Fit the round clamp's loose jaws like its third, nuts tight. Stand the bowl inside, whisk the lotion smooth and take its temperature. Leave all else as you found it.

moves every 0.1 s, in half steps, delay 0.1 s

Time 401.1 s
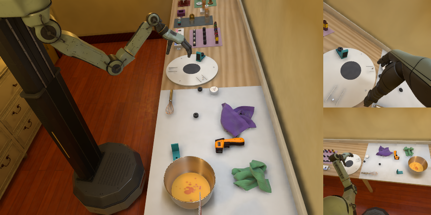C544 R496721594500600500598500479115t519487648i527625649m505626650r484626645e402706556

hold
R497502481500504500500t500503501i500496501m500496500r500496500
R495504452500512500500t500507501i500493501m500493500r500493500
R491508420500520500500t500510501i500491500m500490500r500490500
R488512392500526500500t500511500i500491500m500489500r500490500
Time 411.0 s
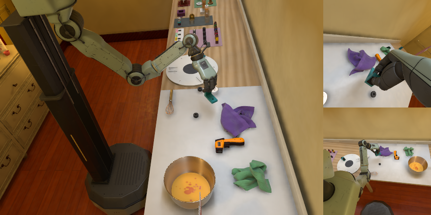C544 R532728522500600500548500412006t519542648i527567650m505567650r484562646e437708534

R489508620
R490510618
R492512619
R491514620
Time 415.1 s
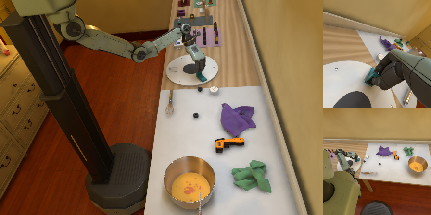C544 R527753590501600499547498412007t519541649i527568650m505567650r484562646e438695566

Rt500499500i500499500m500499500
Ri500501500m500501500r500501500
R500504500
Rt500500499i500501500m500501500r500502500
Rt500499500i500501500m500502500r500502500
Rt500495500i500506500m500506500r500506500
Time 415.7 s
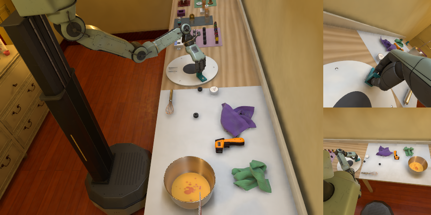C544 R527754590501600499547498412010t519540648i527569650m505569650r484563646e438696566

Rt500491500i500510499m500510499r500512500
Rt501490500i500512499m500511499r500518500
Ri500509500m500509500r500513500
Rt500498500r500508500
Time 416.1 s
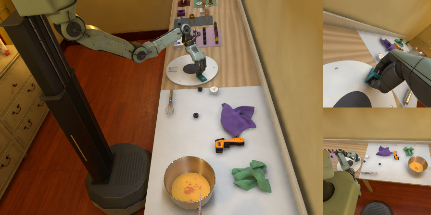C544 R527754590501600499547498412030t519531648i527580649m505580649r484578645e438696566

hold
hold
hold
hold
R500472500
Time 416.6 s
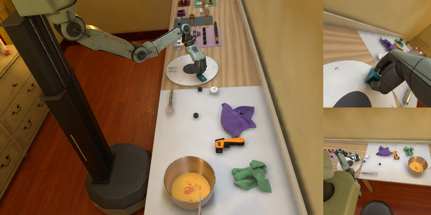C544 R527753590501600499547498412034t519530648i527583650m505583650r484583646e438696566

R497446501499498502500t500498500i500502500m500502500r500502500
R489434510498484505500
R477440523494468508500r500502500
R465466535491452511500
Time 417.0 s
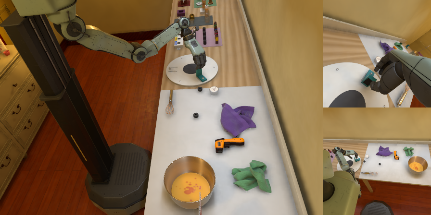C544 R525741592498600497557498418037t519528648i527585650m505585650r484585646e436697566

R457492544487440516500
R452504549485434515500
R452502551484434513500
R450498555482434512500
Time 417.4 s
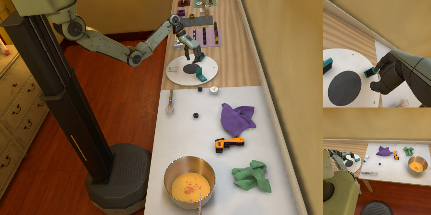C544 R514740602493598483589499454037t519528648i527585650m505585650r484585646e427703566

R450490559481436509500
R452484566478436506500
R452480571477436503500
R449474576476436500500
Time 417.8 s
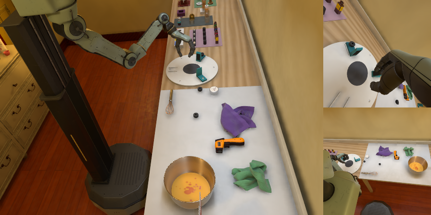C544 R504736615502593464600499502037t519528648i527585650m505585650r484585646e418706569

R451470577477438499500
R460472566482448496500
R470478548488464497500
R485488524495482498500
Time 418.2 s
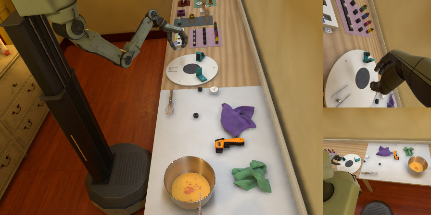C544 R496730629520587455591500540037t519528648i527585650m505585650r484585646e412707573

R497496507498494499500
hold
hold
hold
B500500496
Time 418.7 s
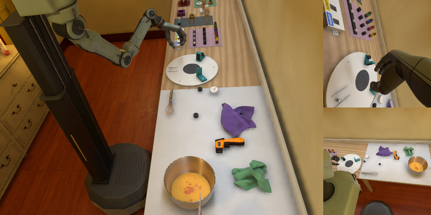C544 R495729630522586455590500543037t519528648i527585650m505585650r484585646e412707573

B500500488
R501500498 B500500479
R502500496 B500500471
B500500464
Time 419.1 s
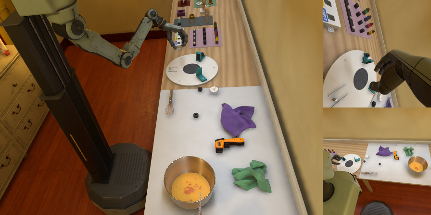C544 R500729624520586454592500539037t519528648i527585650m505585650r484585646e415707570

R501500498 B499500457
R501500498 B499500451
B500500447
B500500442
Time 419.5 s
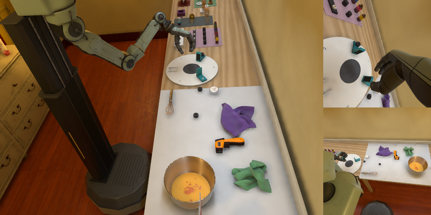C544 R512729603513586451597500526037t519528648i527585650m505585650r484585646e420707561

R501500498 B500500438
B500500435
B500500435
B500500434
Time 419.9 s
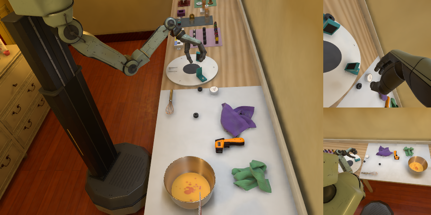C544 R524730572503586450600500507037t519528648i527585650m505585650r484585646e426707548

B500500435
R500500500 B500500437
B500500440
B500500445
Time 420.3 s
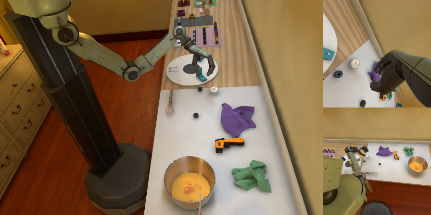C544 R530730539493587450599500487037t519528648i527585650m505585650r484585646e429707534

B500500449
B501500455
R499500502 B501500462
B500501469
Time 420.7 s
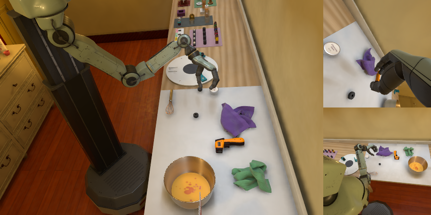C544 R530729513486587452596500472037t519528648i527585650m505585650r484585646e429707524

B500501476
B500501485
R500498504 B501501494
B503501497
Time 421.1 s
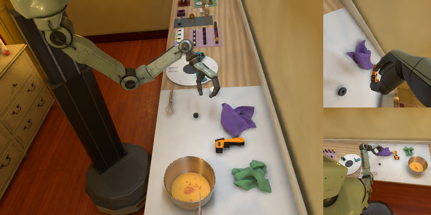C544 R528730502483587453594500466037t519528648i527585650m505585650r484585646e429707521

B509500495
R501502498 B517500489
B525500482
B532500474
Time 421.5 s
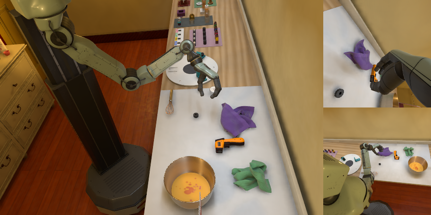C544 R532729498483586453594500466037t519528648i527585650m505585650r484585646e434707515

R503502493 B538499469
B544498465
R499500497 B550498463
B554497462
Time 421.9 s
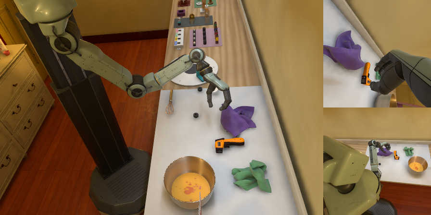C544 R541729471479586454591500458037t519528648i527585650m505585650r484585646e445707494

B557497461
B560497461
B562496461
B563496460
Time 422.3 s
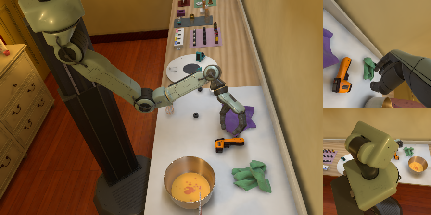C544 R550730425473586457585500447037t519528648i527585650m505585650r484585646e457707464

B562496463
B561497465
B559497467
B556497469
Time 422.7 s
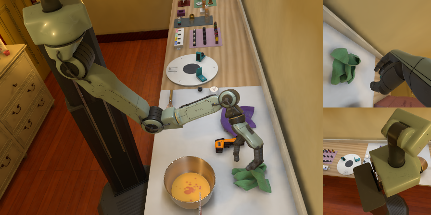C544 R554730387469587460579500439037t519528648i527585650m505585650r484585646e466707432

B552497471
B547497475
B542498479
B535498483
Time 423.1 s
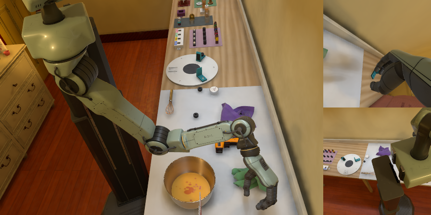C544 R555730348465587464572500431037t519528648i527585650m505585650r484585646e471707406

R500498504 B528498486
B521499490
B514499495
R500498504 B507499497
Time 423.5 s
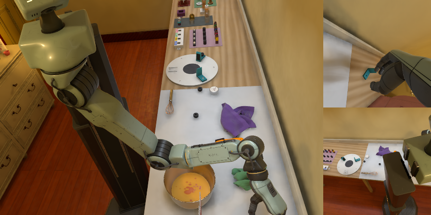C544 R554730335464587465570500429037t519528648i527585650m505585650r484585646e473707394

hold
hold
hold
hold
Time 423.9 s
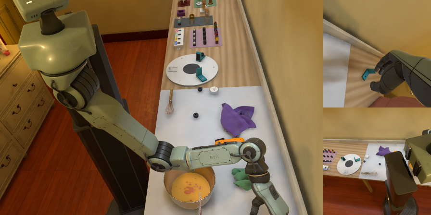C544 R554729334464586465570500429037t519528648i527585650m505585650r484585646e473707394

hold
hold
hold
hold
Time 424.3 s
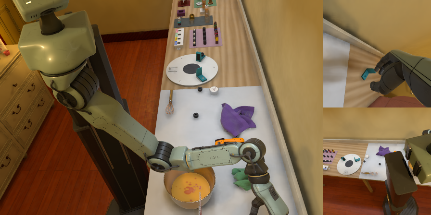C544 R554730334464586465570500429037t519528648i527585650m505585650r484585646e473707394

R502508475 B500500500
R503518447
R504528421
R507532403500498500500
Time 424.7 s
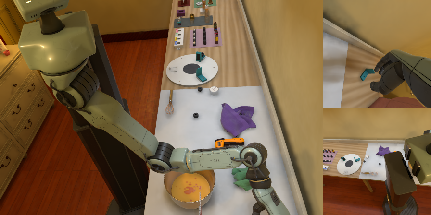C544 R555732326464586465570500428038t519528648i527585650m505585650r484585646e474706389

R506534396
R505536398
R506544411499498497500
R506554426
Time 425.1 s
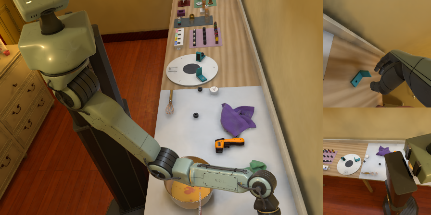C544 R557742302463586465570501429038t519528648i527585650m505585650r484585646e477700379

R503566453
R503504497500500500500
hold
hold
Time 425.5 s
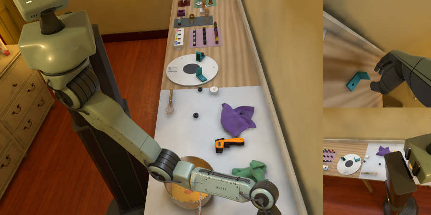C544 R557742302463586465570501429038t519528648i527585650m505585650r484585646e477699378

hold
hold
R502498495495498511500
R504494491489498521500
R508488491485496524500
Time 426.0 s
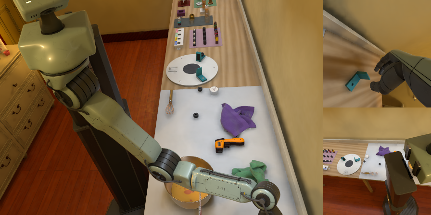C544 R557741300459583462571503429038t519528648i527585650m505585650r484585646e480697378

R506490492484496526500
R505490489483498525500
R505490489483498523500
R505490489486496522500
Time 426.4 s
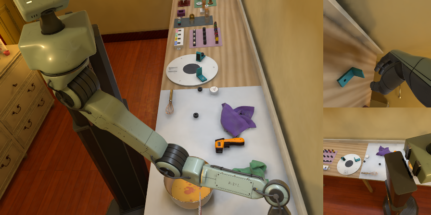C544 R558739298445568452571507430038t519528648i527585650m505585650r484585646e487690378

R504492491487496520500
R502494496491498511500
hold
R500500500500500500500
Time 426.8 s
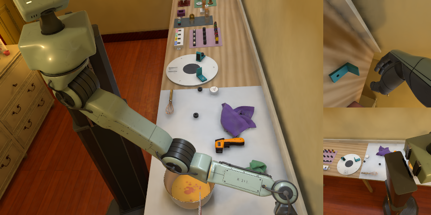C544 R558737296439557445571510431038t519528648i527585650m505585650r484585646e491686378

hold
hold
hold
hold
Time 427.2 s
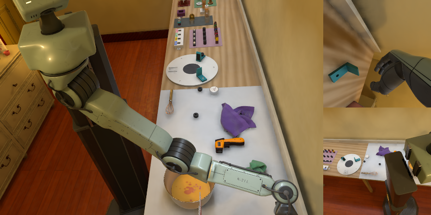C544 R558737296439558446571510431038t519528648i527585650m505585650r484585646e491685378

hold
R498502499
R498514499e500516500
R500530500e499534502
R500544500e500544500
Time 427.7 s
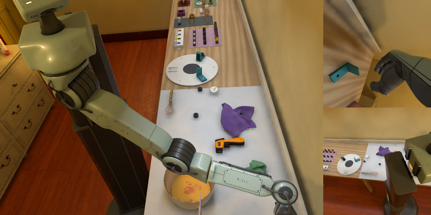C544 R558739296439558446571510431038t519528648i527585650m505585650r484585646e491689378

R500552500e502542501
R500552500e503538499
R500542500e500540500
R500538500e500542500
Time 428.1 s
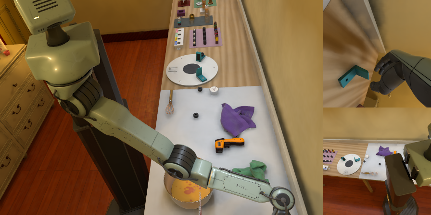C544 R558751296439557446571510431038t519528648i527585650m505585650r484585646e491698378

R499540502e500544500
R500542500e500542500
R500538500e497544501
R498524499e497542501
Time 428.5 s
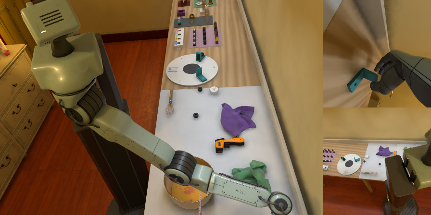C544 R558759296439558446571510431038t519528648i527585650m505585650r484585646e491707378

hold
hold
hold
hold
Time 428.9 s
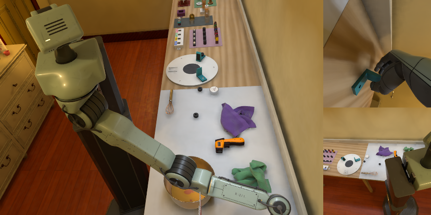C544 R558761296439558446571510431038t519528648i527585650m505585650r484585646e491710378

Rm500499500r500499500
Rt500503500i500496500m500495500r500496500
Rt500504500i500495500r500495500
Ri500495500m500495500r500495500
Rt500503500i500495500m500495500r500495500
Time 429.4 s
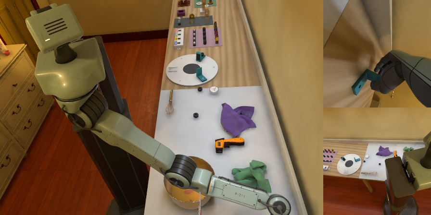C544 R558761296439558446571510431029t519532648i527580650m505579650r484580646e491710378

Rt500503500i500495500m500495500r500495500
Rt500503500i500495500m500495500r500495500
R500500500t500503500i500495500m500495500r500495500
Rt500503500i500495500m500495500r500495500
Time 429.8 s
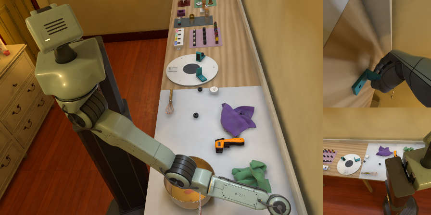C544 R558761296439558446571510431020t519535648i527574650m505574650r484574646e491710378

Rt500504500i500495500m500494500r500495500
Rt500504500i500495500m500494500r500495500
Rt500504500i500495500m500494500r500495500
Rt500499500i500499500m500494500r500494500
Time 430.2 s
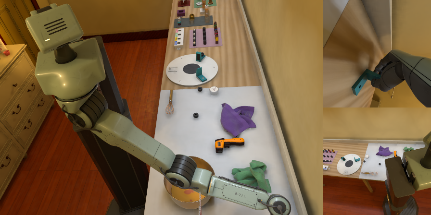C544 R558761296439558446571510431011t519537649i527569651m505566650r484568646e491710378

Rt501505499i500496499m500499499r500494500
Rt501513496i500493497m501499498
Rt502520494i500490496m501498497
Ri500489496m500496498
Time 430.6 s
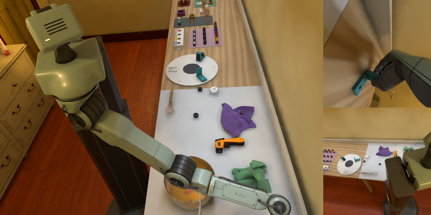C544 R558761296439558446571510431008t519540648i527569650m506565649r484562646e491710378

Ri500488496m500495498r500499500
hold
hold
R499474502
R500448504
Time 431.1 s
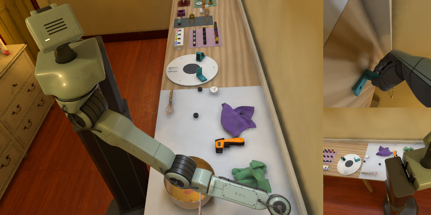C544 R558759296439558446571510431007t519540648i528568650m505565649r484561646e491711379

R498430521
R493424541
R489426565500498500500
R488428587
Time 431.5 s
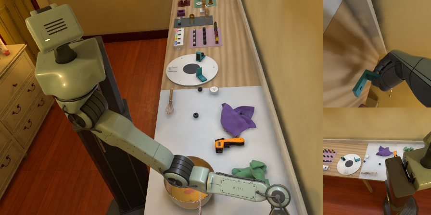C544 R557743305440558445572510432007t519540648i528568650m505565649r484561646e488716383

R492434599497498501500
R500438605497496501500
R511448605499496502500
R521452603499496502500
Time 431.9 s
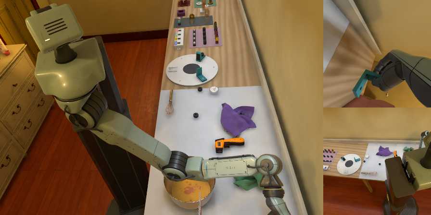C544 R556731324443558442575508434007t519540648i528568650m505565649r484561646e487720394

R522464584501496503500
R519478561501496503500
R512488533
R503496512500500500500t503517495
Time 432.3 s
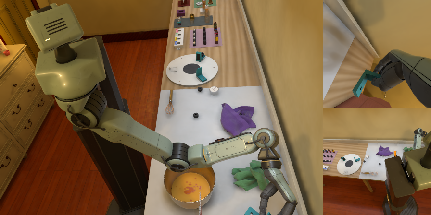C544 R561725340444558440577509437007t519540648i528568650m505565649r484561646e489718401

hold
hold
hold
B498500500
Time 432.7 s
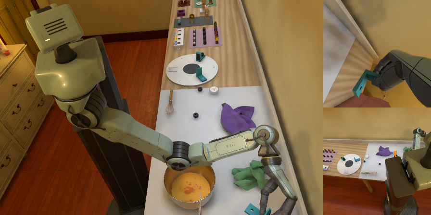C544 R561725341444558440577509437007t519540648i528568650m505565649r484561646e489718401

B495500500
B490500499
B485500498
B481500498
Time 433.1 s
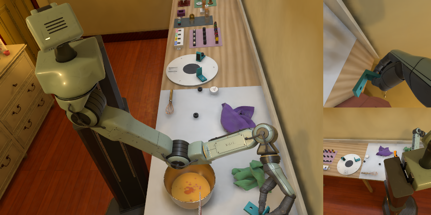C544 R560725344444558441577509437007t519540648i528568650m505565649r484561646e488718405

B477500497
B473500496
B469500496
B465500496
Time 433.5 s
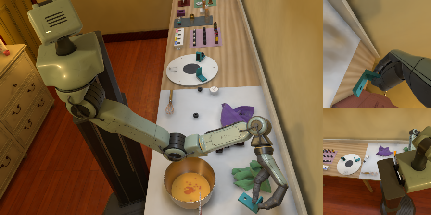C544 R556725355444558441576509436007t519540648i528568650m505565649r484561646e485718415

Rt504517494i499488495 B461500495
B457500495
B454500495
B451500495
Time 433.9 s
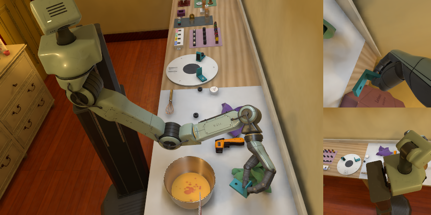C544 R550725371443558442576509435007t520540648i528568650m505565649r484561646e480718433

B449500495
B445501495
B443501494
B441500496
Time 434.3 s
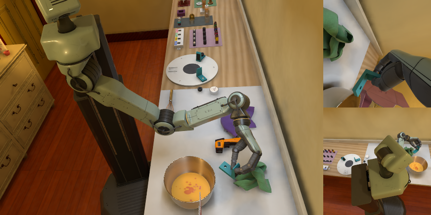C544 R542725394442558443574509434007t520540648i528568650m505565649r484561646e474718454

B439500496
B437501494
B436501493
B435500496
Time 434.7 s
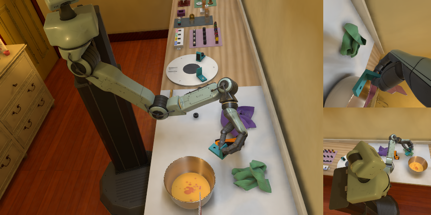C544 R534725419441558444573509432007t520540648i528568650m505565649r484561646e467718480

B434500496
R502500501 B434501493
B434501493
B433500495
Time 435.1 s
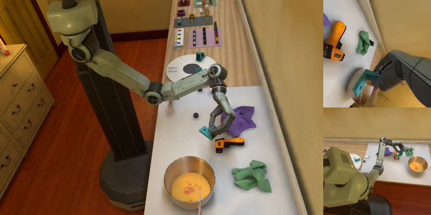C544 R526725445440558445572509431007t520540648i528568650m505565649r484561646e461718507

B434500495
B435501493
B436501494
B438500496
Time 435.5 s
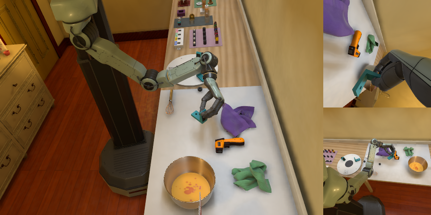C544 R520725467439558446571509430007t520540648i528568650m505565649r484561646e454718534

B439500496
B441500494
B443500494
B446500495
